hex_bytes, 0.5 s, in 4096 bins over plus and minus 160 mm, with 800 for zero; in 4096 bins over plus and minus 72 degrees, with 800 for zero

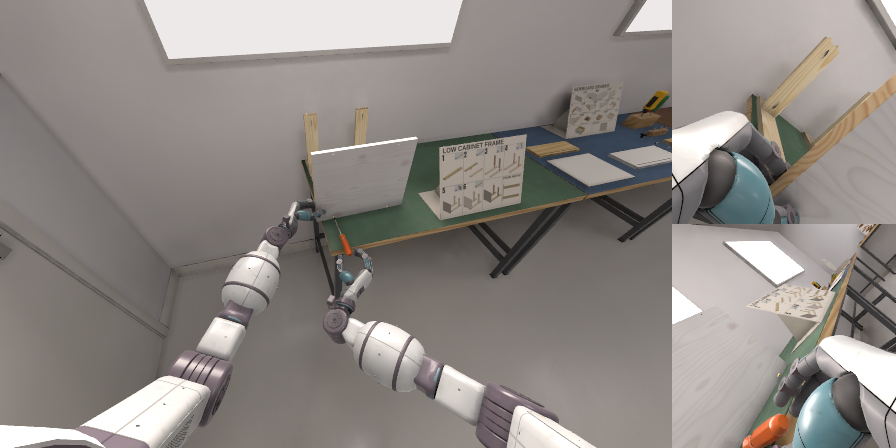R 50 725 534, -29 4 96, 95 -12 29, 43, tips 21 27 153, 34 90 155, 9 90 154. L -66 675 736, 88 24 41, 42 0 -91, 12, tips 22 -42 153, 34 -74 155, 9 -75 154. Base. Head 2 46. Camera 1536, 0 72 70, 100 0 0

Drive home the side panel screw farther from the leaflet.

8068127827F68001B5A0A800800800800800800800800800800800800800800800FF0800800800800800800800800800800800800800800
